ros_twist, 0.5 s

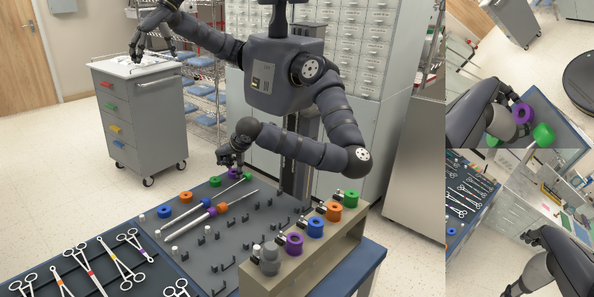R 540 6 393, 0 0 -100, 100 0 0, 96, tips 15 -12 123, 21 106 124, 4 106 125, -13 107 122, -28 104 102. L 390 180 23, 0 0 -100, 5 100 0, 19, tips 15 -22 124, 16 -69 125, 7 -44 69, -10 -40 61, -21 -40 55. Base. Camera 924 926 590, -49 -74 -46, -83 56 -3

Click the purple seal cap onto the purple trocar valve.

right_twist: {linear: {x: 0.000, y: 0.000, z: 0.000}, angular: {x: 0.00, y: 0.00, z: 0.00}}
right_gripper: {position: 0.096}
right_thumb: {thumb_x: 0.000, thumb_y: 0.000, thumb_z: 0.000}
right_index: {index_x: 0.000, index_y: 0.000, index_z: 0.000}
right_middle: {middle_x: 0.000, middle_y: 0.000, middle_z: 0.000}
right_ring: {ring_x: 0.000, ring_y: 0.000, ring_z: 0.000}
right_little: {little_x: 0.000, little_y: 0.000, little_z: 0.000}
left_twist: {linear: {x: 0.041, y: 0.104, z: 0.099}, angular: {x: 0.00, y: 0.00, z: 0.09}}
left_gripper: {position: 0.004}
left_thumb: {thumb_x: 0.000, thumb_y: 0.000, thumb_z: 0.000}
left_index: {index_x: 0.000, index_y: 0.000, index_z: 0.000}
left_middle: {middle_x: 0.000, middle_y: 0.000, middle_z: -0.009}
left_ring: {ring_x: 0.000, ring_y: -0.002, ring_z: -0.005}
left_little: {little_x: -0.001, little_y: -0.003, little_z: -0.006}
cmd_vel: {linear: {x: 0.000, y: 0.000}, angular: {z: 0.000}}
